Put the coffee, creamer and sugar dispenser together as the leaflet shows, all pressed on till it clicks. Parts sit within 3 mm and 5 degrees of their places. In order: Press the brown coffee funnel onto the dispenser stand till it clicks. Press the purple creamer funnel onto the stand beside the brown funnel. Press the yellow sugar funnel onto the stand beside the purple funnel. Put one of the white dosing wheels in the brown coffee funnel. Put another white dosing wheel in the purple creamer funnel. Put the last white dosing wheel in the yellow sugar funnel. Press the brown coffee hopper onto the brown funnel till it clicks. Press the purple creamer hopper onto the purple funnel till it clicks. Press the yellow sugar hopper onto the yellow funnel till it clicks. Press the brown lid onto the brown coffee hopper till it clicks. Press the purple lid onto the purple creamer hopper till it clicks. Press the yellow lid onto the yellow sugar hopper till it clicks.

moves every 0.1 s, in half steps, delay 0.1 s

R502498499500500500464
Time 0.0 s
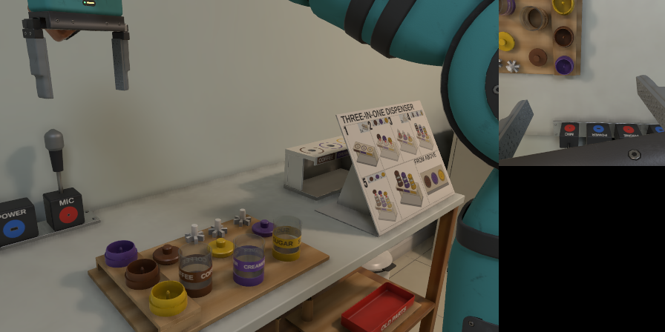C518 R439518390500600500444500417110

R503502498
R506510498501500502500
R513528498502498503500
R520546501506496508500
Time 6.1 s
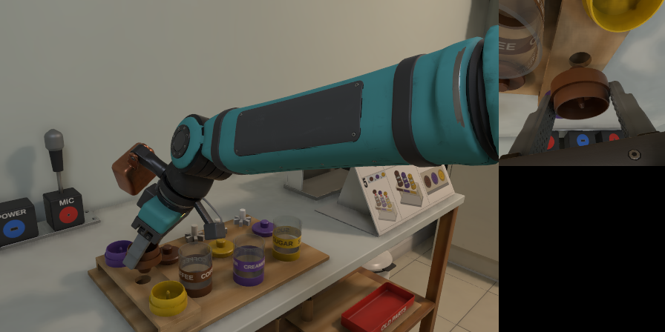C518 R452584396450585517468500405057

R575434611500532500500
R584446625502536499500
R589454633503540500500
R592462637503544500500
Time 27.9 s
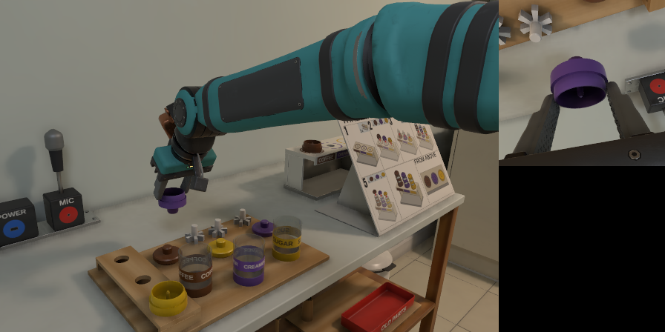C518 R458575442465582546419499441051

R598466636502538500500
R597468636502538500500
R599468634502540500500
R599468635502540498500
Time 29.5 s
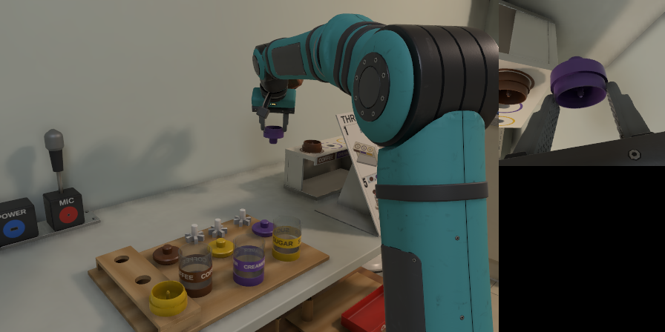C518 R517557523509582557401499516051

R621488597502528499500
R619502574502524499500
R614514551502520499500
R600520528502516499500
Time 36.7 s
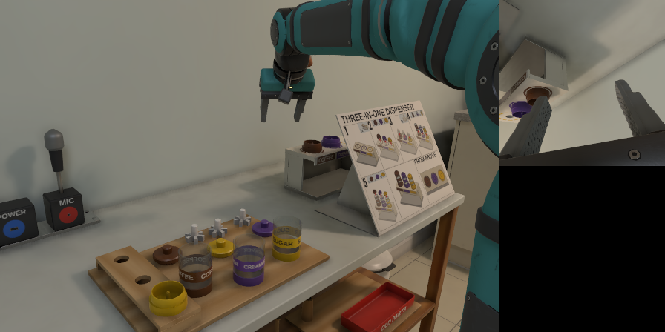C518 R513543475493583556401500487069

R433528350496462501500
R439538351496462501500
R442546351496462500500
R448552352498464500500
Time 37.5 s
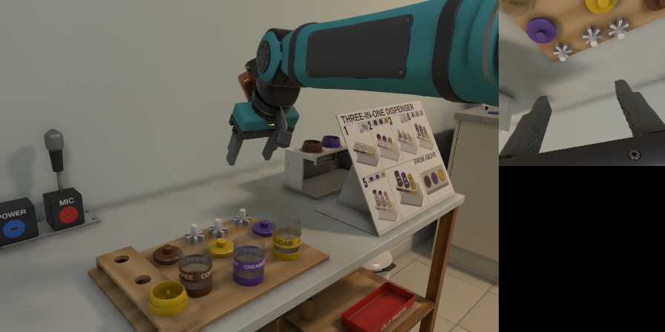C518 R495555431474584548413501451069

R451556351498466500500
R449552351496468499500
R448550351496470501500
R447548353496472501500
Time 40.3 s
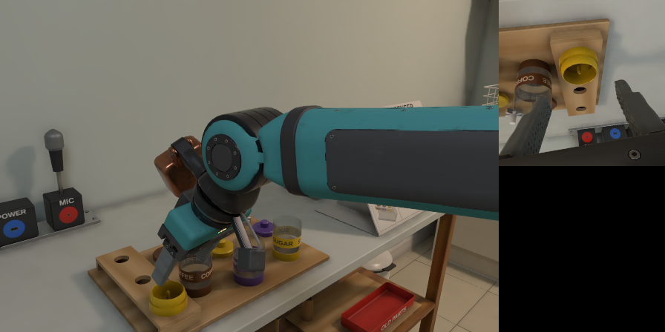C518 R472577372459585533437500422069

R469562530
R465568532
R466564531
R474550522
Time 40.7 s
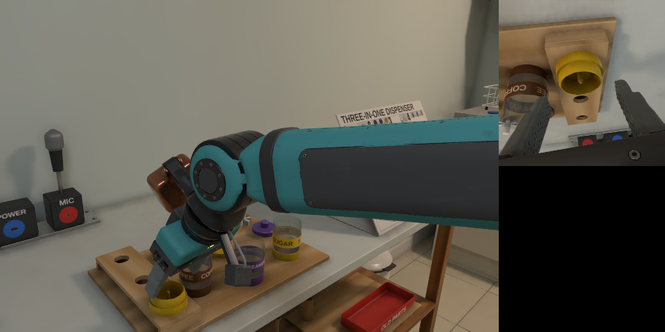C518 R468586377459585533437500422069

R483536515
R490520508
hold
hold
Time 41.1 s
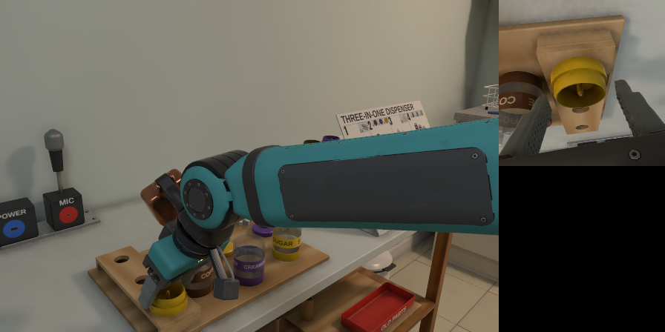C518 R465592379459585533437500422069

hold
R503498499500500500460
R503498499500500500460
R503498499500500500460
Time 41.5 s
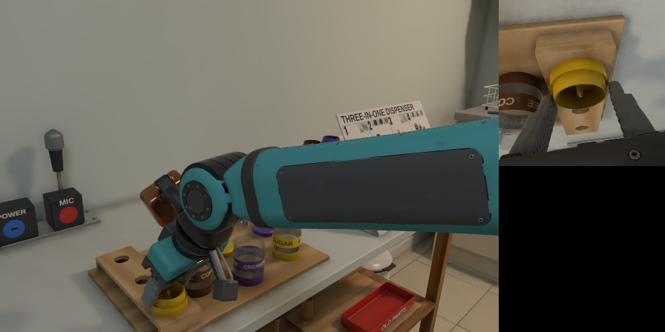C518 R465592379459585533437500422051

R501498498500500500490
R501498498500500500490
R501498498500500500490
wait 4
R500490500
R500478500
R500454500
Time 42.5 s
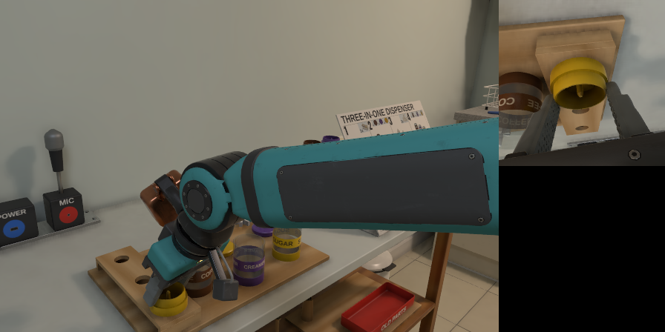C518 R465592379459585533437500422050

R503432502
R510410514500504500500
R520396532500508500500
R535392560500512500500
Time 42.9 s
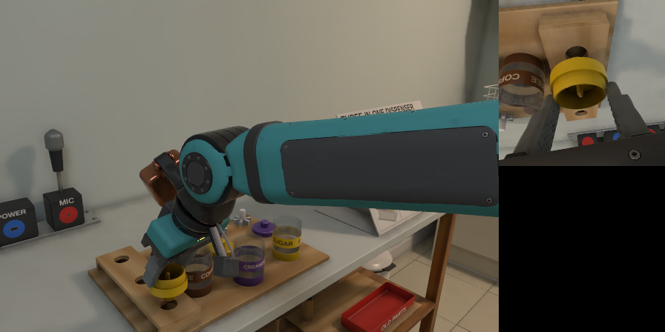C518 R465582380460585533436500423050

R549398587500514500500
R561412611500518500500
R570428626500520500500
R576442636501522498500
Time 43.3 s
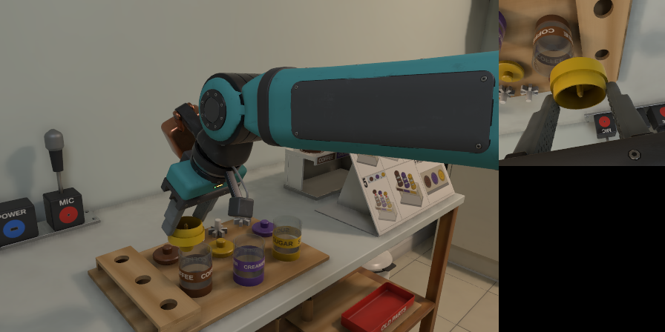C518 R472567393462585536431499428050

R581450639503522499500
R582458642503524499500
R585460642503524499500
R586462642501526498500
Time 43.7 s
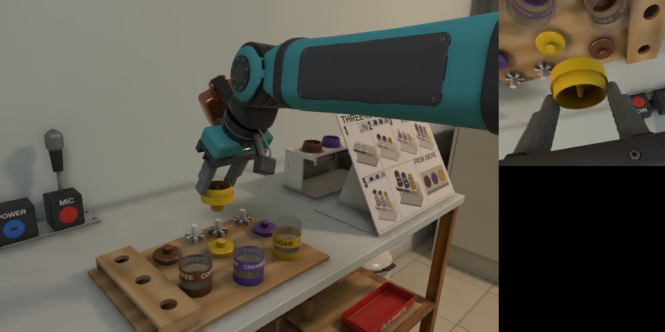C518 R483560413466585540423499436050

R587462642501528498500
R589462641500528500500
R590460641502530501500
R591458638502530501500
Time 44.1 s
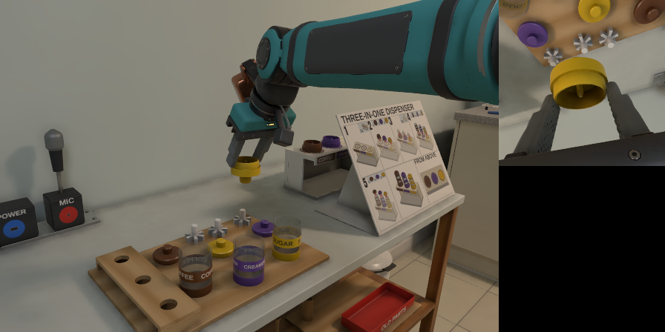C518 R496554434472586544415499447050

R591456638502530499500
R590456635502530498500
R591456635502530498500
R592456635502530498500
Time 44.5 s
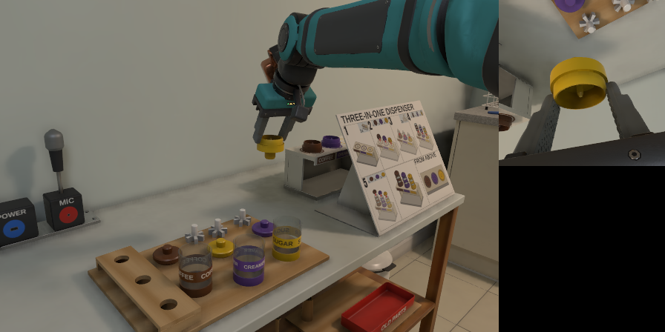C518 R509548455479585548408499460050

R592458635502532498500
R593458635500532500500
R593460634500532500500
R594464634502530500500
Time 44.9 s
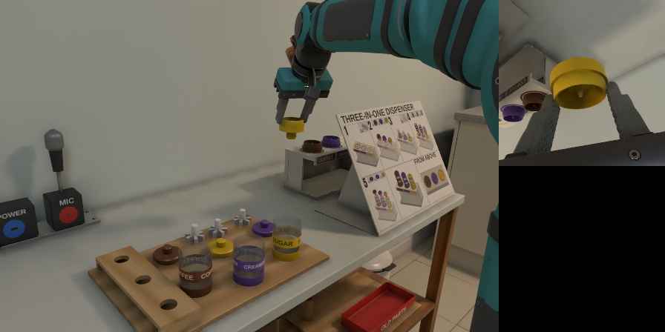C518 R523542475487585550403499475050

R596470632502530498500
R595476633502528498500
R597482634502528498500
R596492634502528500500
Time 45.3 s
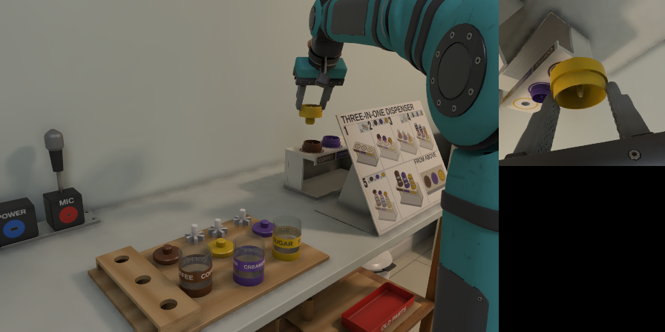C518 R537537496495585552400500490050

R598504633502528500500
R596516631502526499500
R594530630502524499500
R592542628502524499500
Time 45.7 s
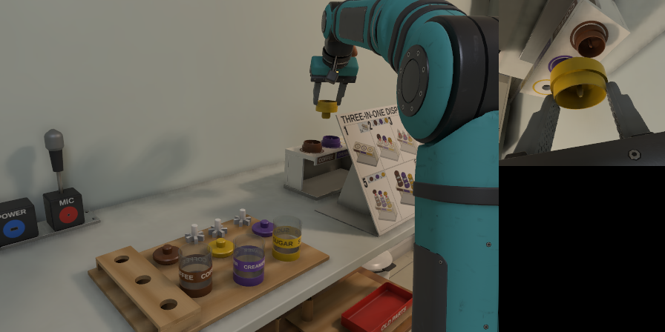C518 R551538516502585552400500504050

R589554624502522499500
R586562620502522499500
R582568614502520499500
R574568604500516500500
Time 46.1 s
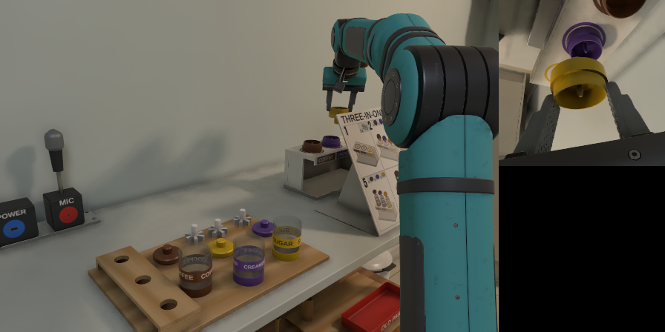C518 R564547535508585552401500516050

R565564592500514500500
R554554575500510500500
R542542561502508499500
R531528544
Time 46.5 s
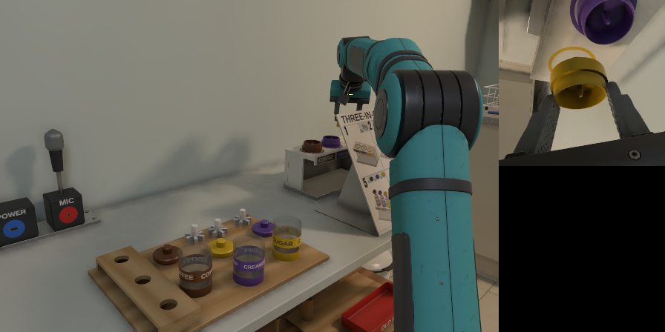C518 R574557549511585551403500523050

R521514530502504499500
R512508516
hold
R503498501
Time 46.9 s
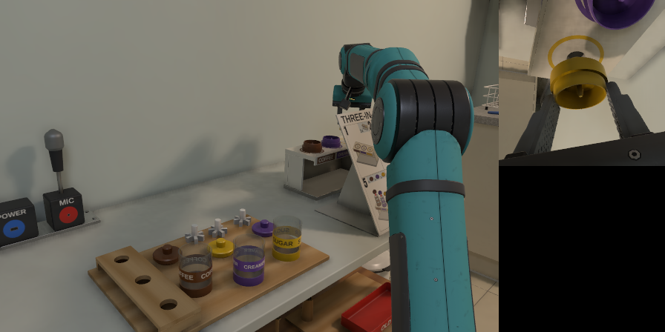C518 R577560554513585551403500525050

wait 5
R500494496
hold
hold
R501498502
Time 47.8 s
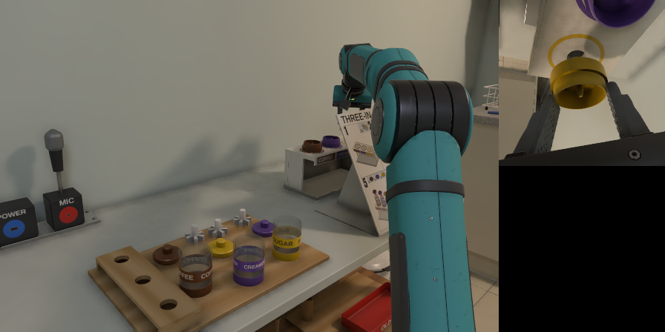C518 R577560555513585551403500525050

R504502509
R506510513
R506520513
R504524509
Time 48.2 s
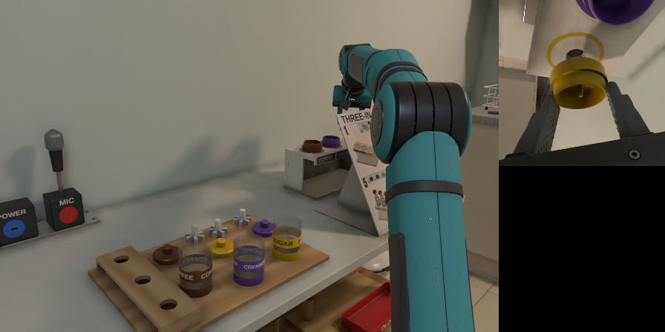C518 R578560556513585551403500525050

R502524503
R500526500
R501526497
R501526497
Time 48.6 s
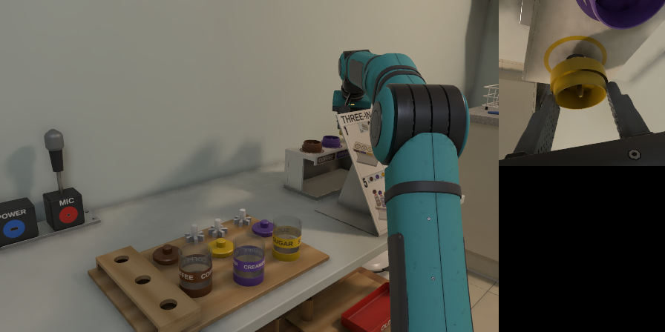C518 R578565557513585551403500525050

R501526497
R502528499
R502532503
R503532505
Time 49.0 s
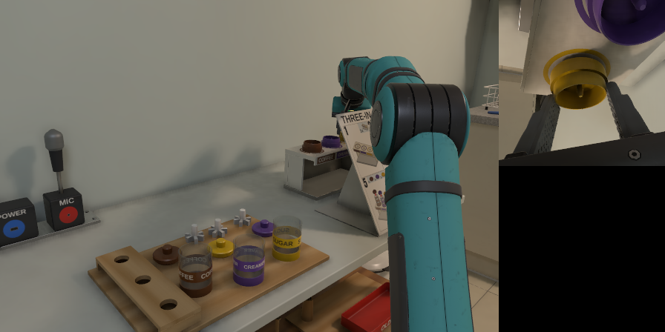C518 R578569557513585551403500525050

R503540508
R504546509
R504548509
hold
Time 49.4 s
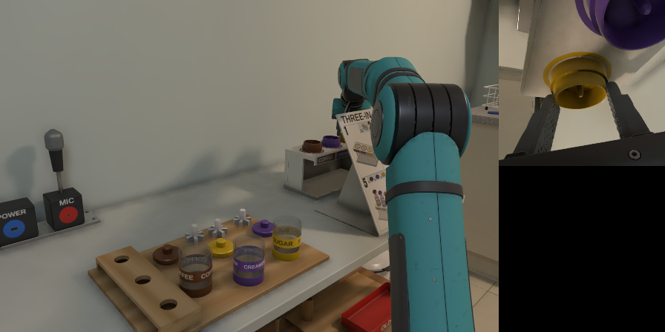C518 R578570557513584552403500525050

R503544508
R501530504
R500514500
R501504497
R499496496
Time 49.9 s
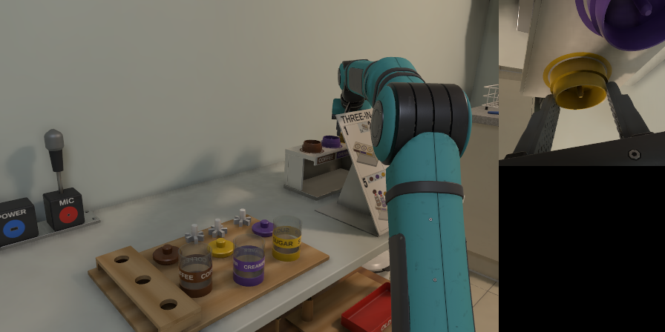C518 R578570557513584552403500525050

R499494496
hold
hold
hold
R500494496500500500513
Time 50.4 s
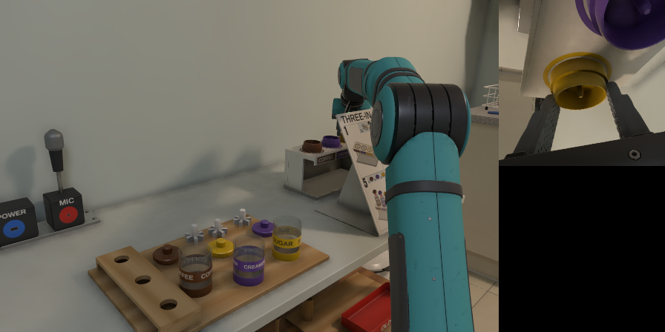C518 R578570557513585551403500525050

hold
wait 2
R501492494
R500484493
R496474486
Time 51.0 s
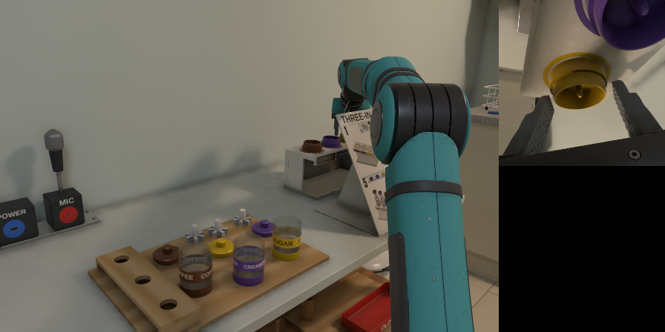C518 R578570557513585551403500525063

R488462477500498500500
R471458462500496500500
R447458444500492500500
R424464425500488500473
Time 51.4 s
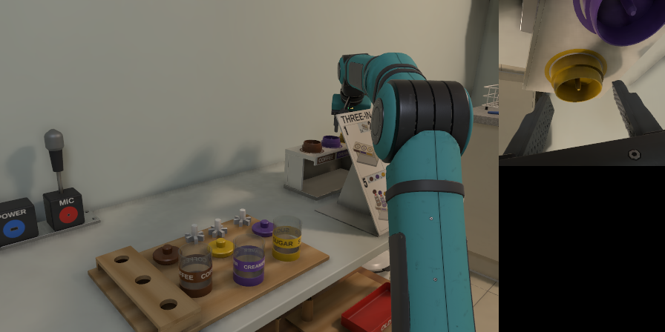C518 R577565555513585551403500524063

R404466409500484500500
R390470398500480500500
R383472392502478499500
R381476389503476501500
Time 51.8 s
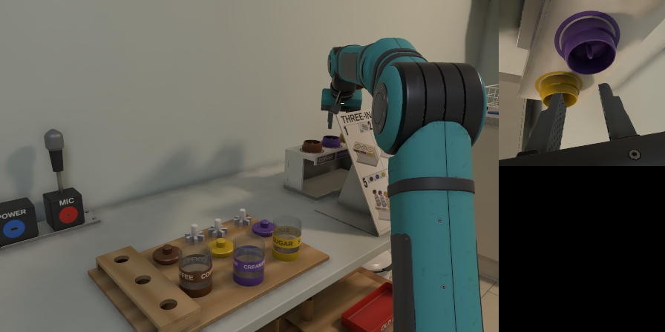C518 R564561543509585552401500517036

R378478387503474501500
R377484385501470502500
R376488386501470502500
R379494382500468500500
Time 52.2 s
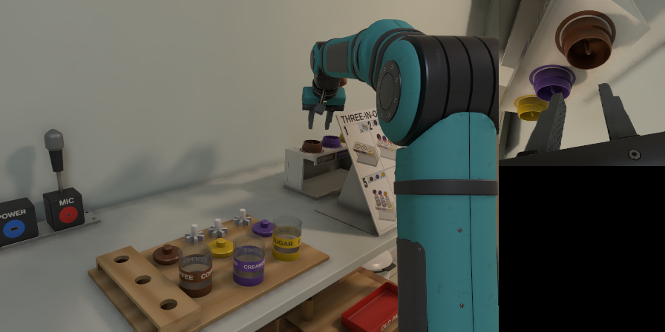C518 R546558527503584554400500504036

R383500380503468501500
R387512375502466501500
R397526372502466501500
R404538369500466502500
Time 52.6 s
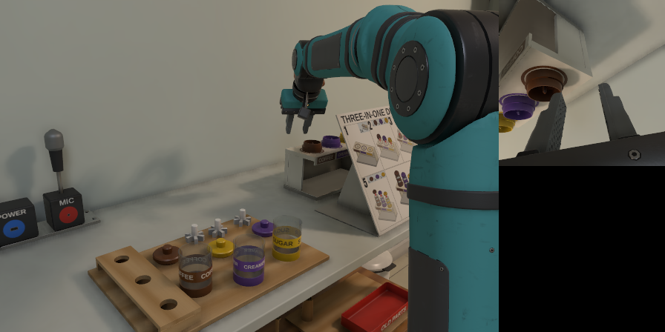C518 R528558510494584555401500488036

R410546367500466502500
R414550366500466502500
R414550365502466502500
R414548363502466502500
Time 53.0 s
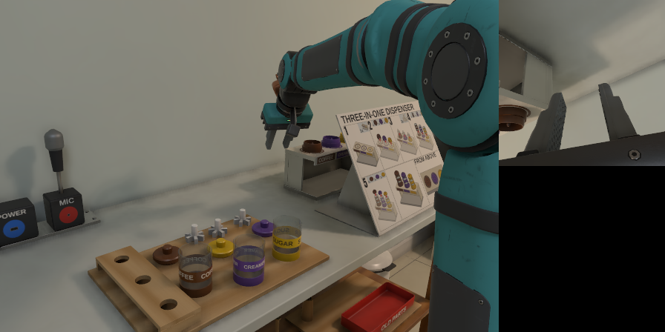C518 R513564490484583553404500471036

R412546364502468502500
R410542362500468502500
R409540364500470502500
R410538364500472500500
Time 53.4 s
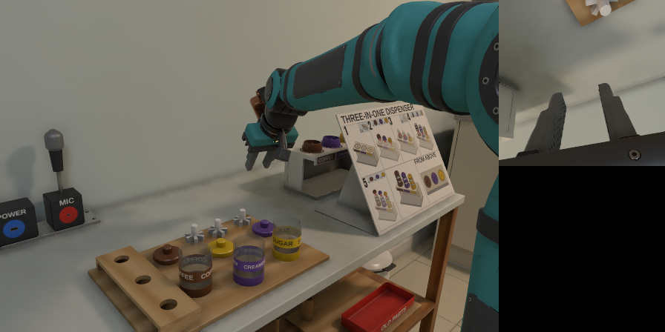C518 R500572470475582551411500455036

R410538368500474502500
R413536374500478502500
R420534385500480502500
R429528402499484502500
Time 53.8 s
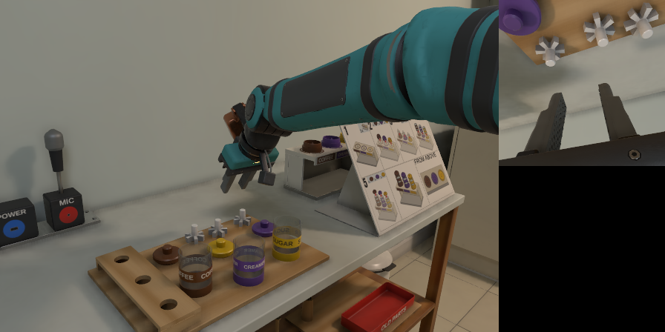C518 R487578451468582547418500443036

R442524421500488500500
R454518439500492500500
R468514458
R477510473499496502500
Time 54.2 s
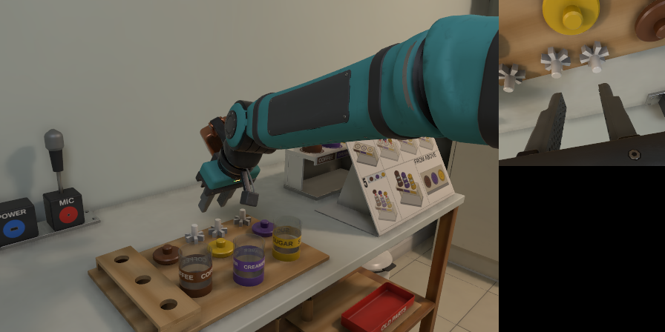C518 R477582438464582545422501437036

hold
hold
hold
R501496498500500500500
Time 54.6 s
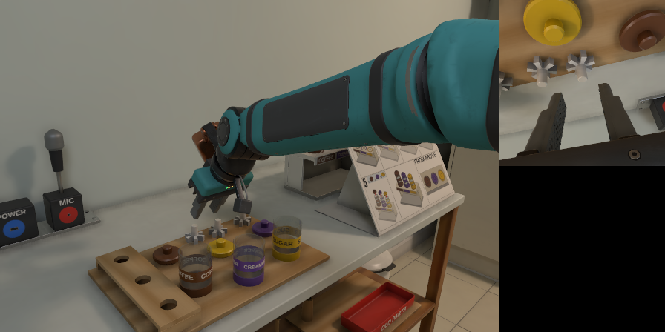C518 R474584434463582544423500436036

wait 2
R501498498
R497502501
R494512506
R486526516
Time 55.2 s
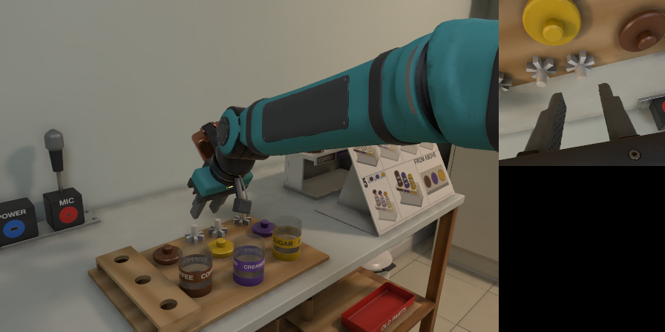C518 R474584435463582544423500436036

R477544528
R471554534
R470558536
R474548531
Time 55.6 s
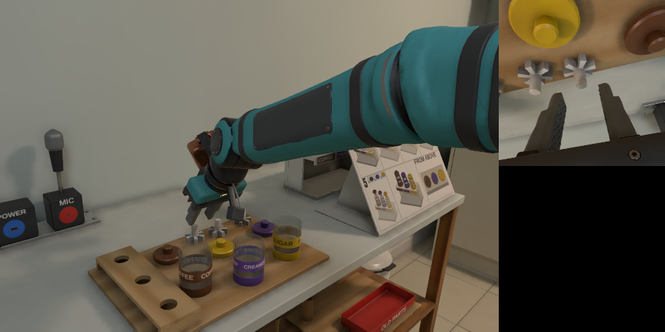C518 R470590439463582544423500436036

R481536523
R489522513
hold
hold
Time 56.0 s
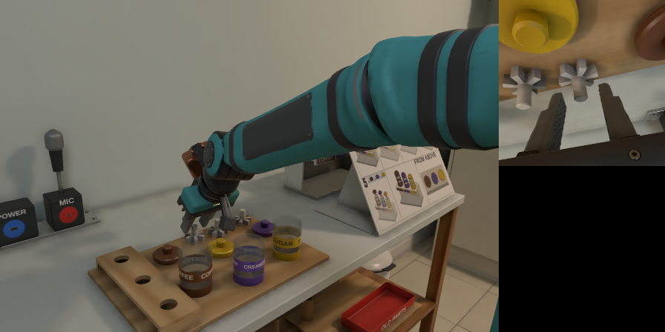C518 R467596442463582544423500436036

hold
R500498500500500500464
hold
hold
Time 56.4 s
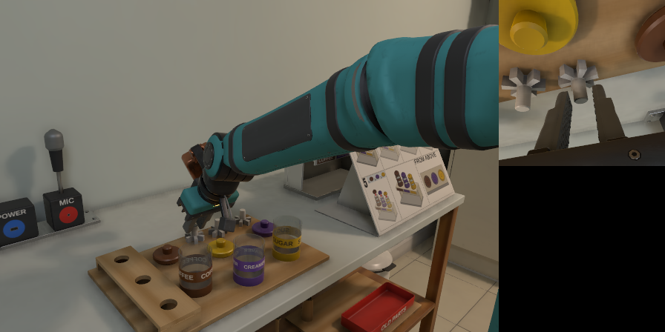C518 R467596443463582544423500436014

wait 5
R501498498
hold
hold
R501490498
R503480499500502500500
R509460505500506500500
R518440515500510500500
